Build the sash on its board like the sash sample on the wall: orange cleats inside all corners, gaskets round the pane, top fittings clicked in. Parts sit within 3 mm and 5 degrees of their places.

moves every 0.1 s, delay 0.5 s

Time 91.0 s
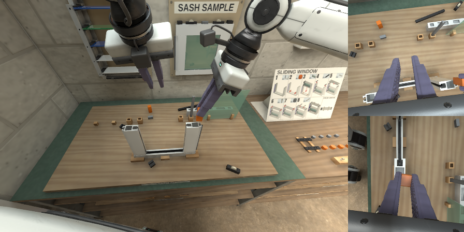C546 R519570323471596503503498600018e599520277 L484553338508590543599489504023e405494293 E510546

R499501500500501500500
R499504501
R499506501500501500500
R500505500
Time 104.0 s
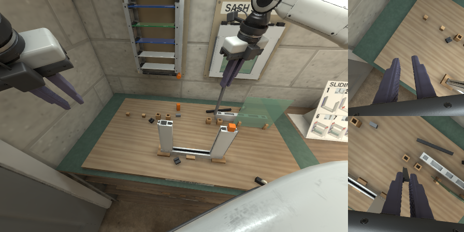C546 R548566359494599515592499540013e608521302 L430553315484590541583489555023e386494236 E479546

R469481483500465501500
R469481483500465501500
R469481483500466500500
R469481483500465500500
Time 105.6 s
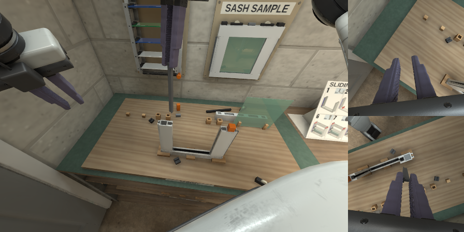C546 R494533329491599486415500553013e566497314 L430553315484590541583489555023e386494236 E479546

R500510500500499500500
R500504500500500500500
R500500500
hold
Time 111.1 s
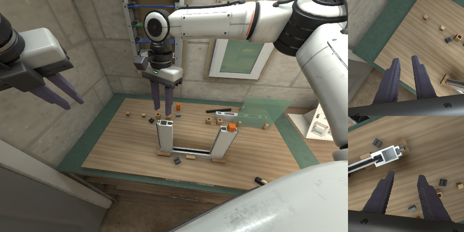C546 R488583338497600493424502565045e561511320 L430553315484590541583489555023e386494236 E479546

R508517531504534503500e500506502
R508517531504534504500e500507502
R509516530505533504500e499507502
R509517530504533504500e498509502
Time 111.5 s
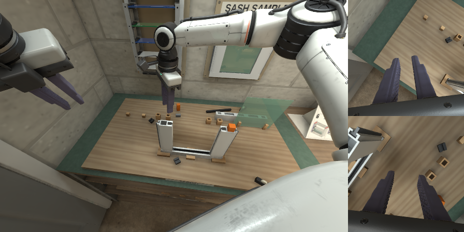C546 R492590352496600502467497594045e562513321 L430553315484590541583489555023e386494236 E479546

R509516531504534506500e496508503
R509516531504534507500
R509516530504533507500
R508517530504533507500
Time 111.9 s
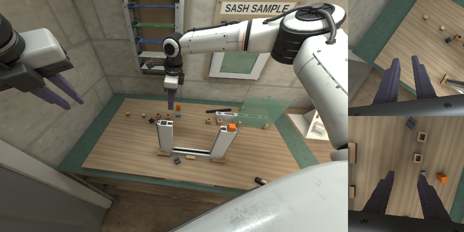C546 R496598366495599510519491598045e562516322 L430553315484590541583489555023e386494236 E479546

R509517531504533508500
R508516529504531508500e493510501
R507512523503524507500
R504507516502516505500
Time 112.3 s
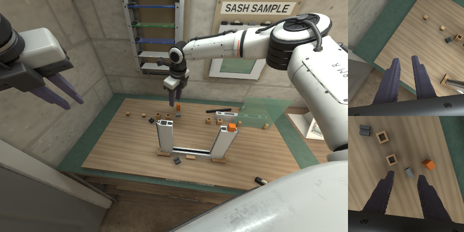C546 R500605379494598518566490575045e561520323 L430553315484590541583489555023e386494236 E479546

R502504508502508503500
hold
hold
R499499500500500500500
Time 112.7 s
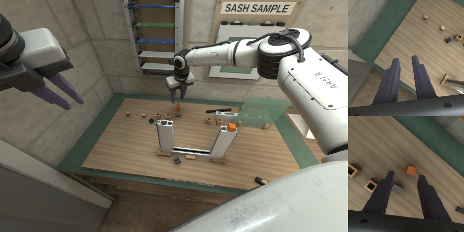C546 R504613393494596526594496534045e558526324 L430553315484590541583489555023e386494236 E479546

hold
hold
R501509499500500499500
R501518499499501499500
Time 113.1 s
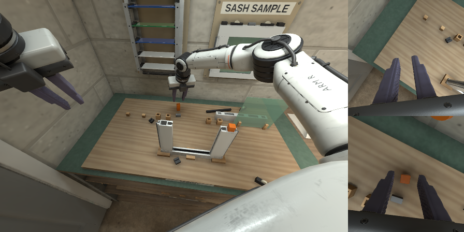C546 R505615397494595530598501519045e557528324 L430553315484590541583489555023e386494236 E479546

R500522500
R500520500
R501516499
R500511500
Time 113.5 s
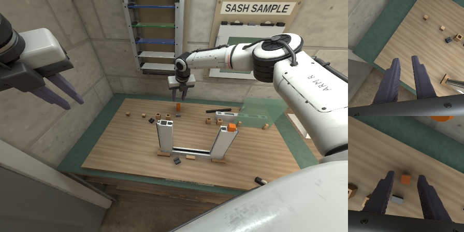C546 R505615397494595530598501519045e557528324 L430553315484590541583489555023e386494236 E479546

R500507500
hold
hold
R500500500500500500460
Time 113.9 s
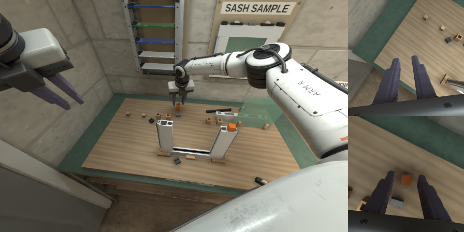C546 R505623397495596529598500518045e555533324 L430553315484590541583489555023e386494236 E479546

R500500500500500500460
R500500500500500500460
R500499500500500500460
hold
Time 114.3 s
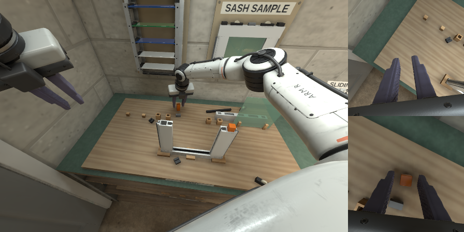C546 R505627397495596529598500518045e555535325 L430553315484590541583489555023e386494236 E479546

hold
hold
hold
hold
hold
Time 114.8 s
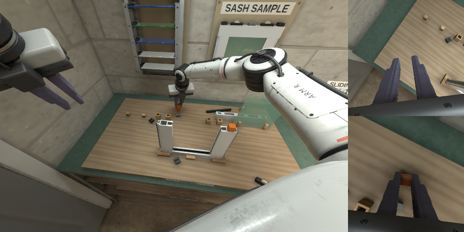C546 R505627397495596529598500518020e555535324 L430553315484590541583489555023e386494236 E479546

R499490496
R498478490500501499500
R496470478500503499500
R493467465499505500500
R491465458499505500500
R490465456499505500500
R490467455499506500500
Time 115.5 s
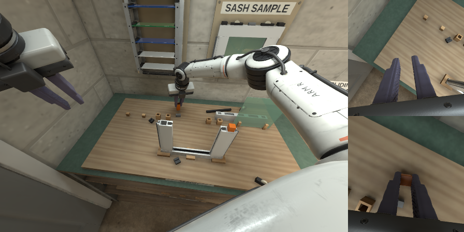C546 R505623395495596529598500518020e556533324 L430553315485590540583489555023e386494236 E479546

R490467455499506500500
R491466455499506500500
R491466455499506500500
R490467455499505500500e498474489
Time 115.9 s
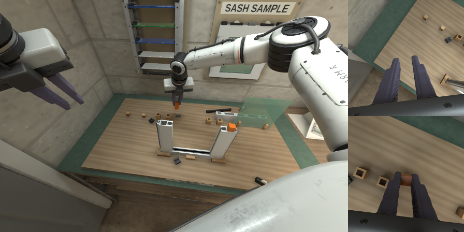C546 R502609380497596529599500511020e562520323 L430553315485590540583489555023e386494236 E479546

R489466455498505500500
R490466455498506499500
R490467455499506500500
R489471455499505500500
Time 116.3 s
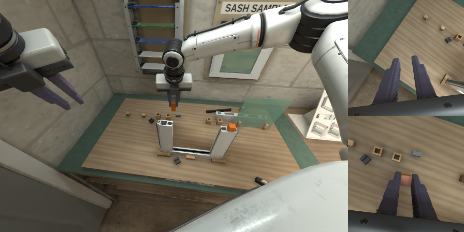C546 R497594361499595530600500502020e566509319 L430553315485590540583489555023e386494236 E479546

R490477457499505500500e488479487
R493490468499504500500
R496501481499502500500
R498504492499501500500
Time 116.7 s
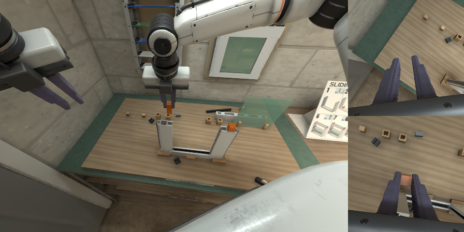C546 R493579341502596529600500494020e565498314 L430553315484590540583489555023e386494236 E479546

hold
hold
hold
R499501500501500500500
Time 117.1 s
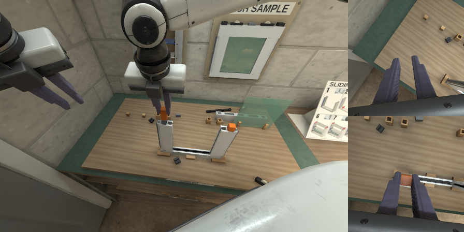C546 R490571325504596528599500487020e561489309 L430553315485590541583489555023e386494236 E479546

R499503500
R499504500502500500500
R499505501
R500505500
R500505500
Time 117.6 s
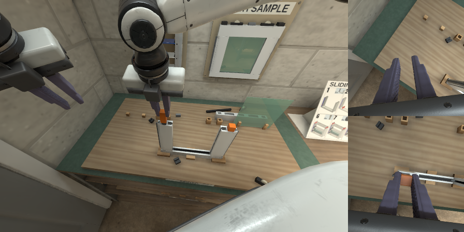C546 R489572324504596528599500487020e559489309 L430553315484590541583489555023e386494236 E479546

R500505500
R500506500
R500506500
R500505500
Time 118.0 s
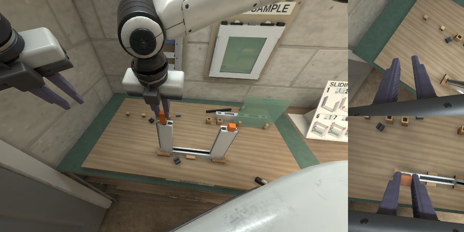C546 R489573324504595530599500486020e558489309 L430553315484590541583489555023e386494236 E479546

R500504500
R500505500
R500505500
R500505500
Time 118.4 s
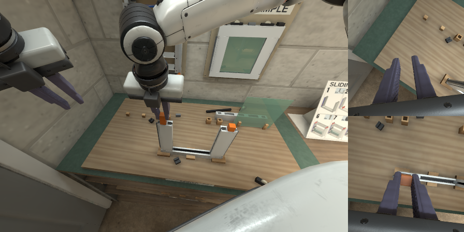C546 R489576324504595530599500486020e558490310 L430553315484590541583489555023e386494236 E479546

R500505500
R500505500
R500504500500500500510
hold
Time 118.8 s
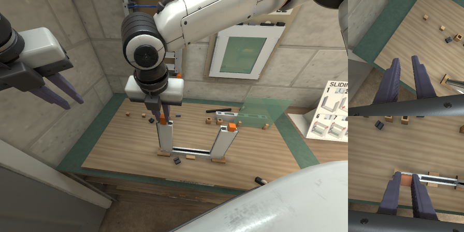C546 R489578324504595530599500486020e557491311 L430553315484590541583489555023e386494236 E479546

hold
hold
hold
hold
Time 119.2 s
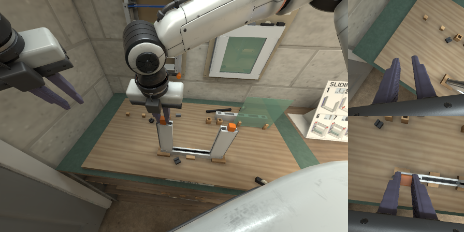C546 R489580324504595530599500486020e557492311 L430553315484590541583489555023e386494236 E479546

R500500500
hold
hold
R504488501499502500500
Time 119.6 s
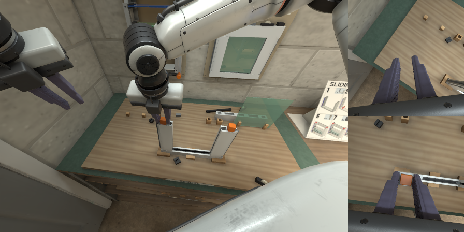C546 R489581324504595530599500486030e557492311 L430553315484590541583489555023e386494236 E479546

R510477503499504500500e514490493
R525477508499509502500e528492492
R541483513498515503500e542500494
R551493516496519503500e549506494
R555500518496521503500e549511492
R556503517497521502500e548515490
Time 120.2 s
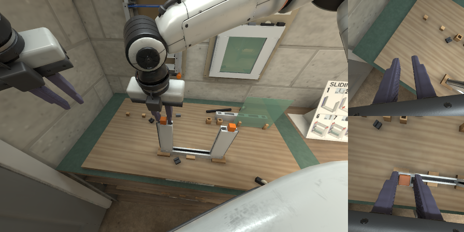C546 R490577324504596529599500484030e558492311 L430553315485590541583489555023e386494236 E479546

R557503517498521501500e545516488
R557503517498522501500e543522489
R556503518498522501500e541528489
R557504518498522501500
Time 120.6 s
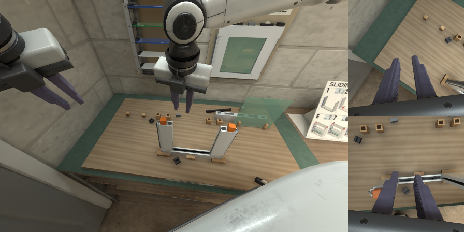C546 R509572330506597524592504461030e575491308 L430553315485590541583489555023e386494236 E479546

R557503518498522500500
R557502518498521499500
R556502519499521499500
R557503519499522499500
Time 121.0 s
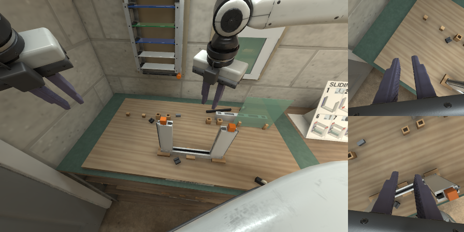C546 R534573337509598517575504433030e596499303 L430553315485590541583489555023e386494236 E479546

R557502519499522498500
R557502518499522498500
R557502518500522497500
R557502519500521497500
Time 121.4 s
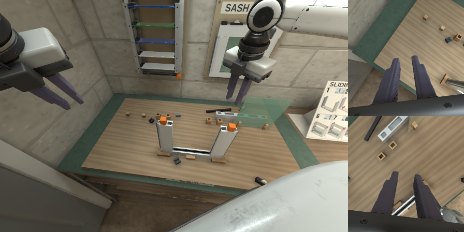C546 R559574345512599510549502413030e611511296 L430553315485590541583489555023e386494236 E479546

R554502518500520497500
R543501515500516497500
R530500511501511497500
R515499506501506498500
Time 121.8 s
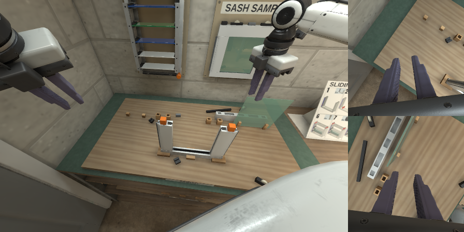C546 R584576352515599503517500401030e617519291 L430553315485590541583489555023e386494236 E479546

hold
hold
R500500501
R500502501
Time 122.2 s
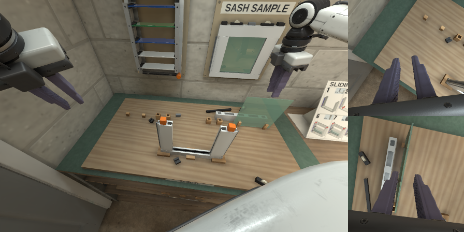C546 R605577359518598497490499401030e618521291 L430553315485590541583489555023e386494236 E479546

R500513500
R500524500500499499500
R501529500
R500529500
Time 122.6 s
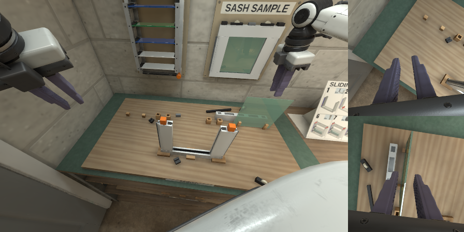C546 R607577360519598497486499401030e618521291 L430553315484590541583489555023e386494236 E479546

R500524500501500500500
R500518500
R500509500
R500503500
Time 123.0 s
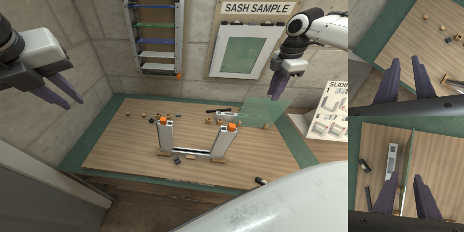C546 R607584360520598497487499401030e618523291 L430553315484590541583489555023e386494236 E479546

hold
R500500500500500500470
hold
hold
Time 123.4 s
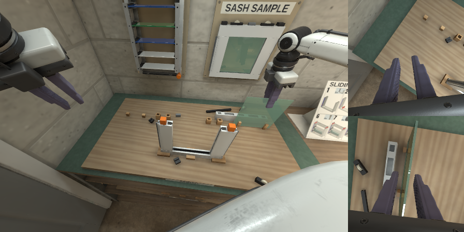C546 R608594360521598497487500401030e619526291 L430553315484590541583489555023e386494236 E479546

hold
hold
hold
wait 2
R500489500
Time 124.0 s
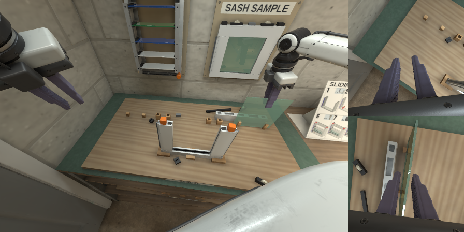C546 R608594360521598498487500401011e619526291 L430553315484590541583489555023e386494236 E479546

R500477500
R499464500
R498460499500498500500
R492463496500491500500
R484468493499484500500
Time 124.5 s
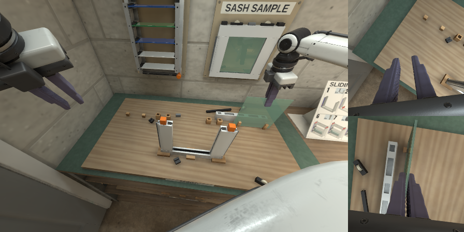C546 R608594360521598498487501401004e619526291 L430553315484590541583489555023e386494236 E479546

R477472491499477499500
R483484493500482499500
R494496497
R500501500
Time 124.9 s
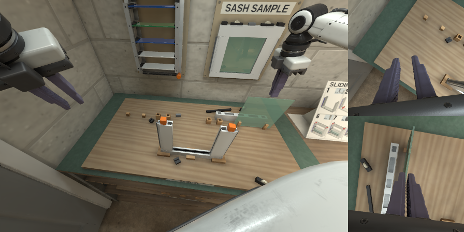C546 R607578360520598499490501400000e619524291 L430553315484590541583489555023e386494236 E479546

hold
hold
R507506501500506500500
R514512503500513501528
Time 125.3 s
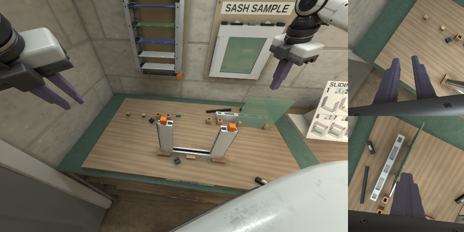C546 R599569357521598504517501401000e619522290 L430553315485590541583489555023e386494236 E479546

R518516505500517501500
R518516505499517500500
R513512503499512500500
R507506502500507500500
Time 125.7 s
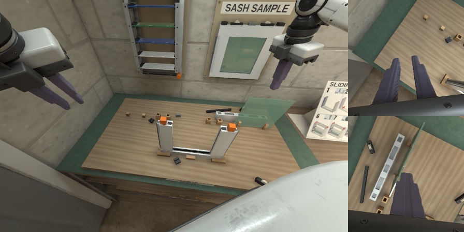C546 R600569357520598504515501401000e619522290 L430553315485590541583489555023e386494236 E479546

R503502500
hold
R500500500
hold
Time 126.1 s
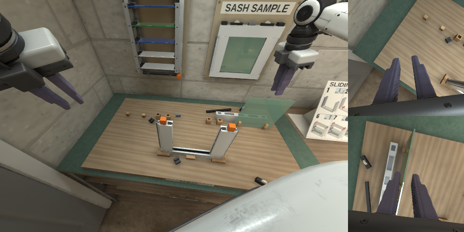C546 R607576358520598498491499400028e619523290 L430553315484590541583489555023e386494236 E479546

R500502500
R500513500
R500525500
R501530501
R500529501501500500500
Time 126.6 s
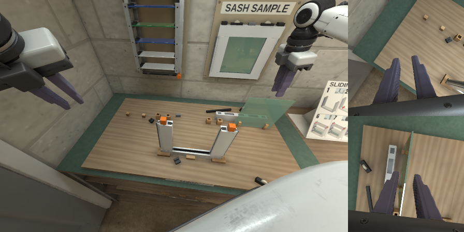C546 R608577359520598497487500401028e619524291 L430553315485590541583489555023e386494236 E479546

R500524500
R500517500
R500509500
hold
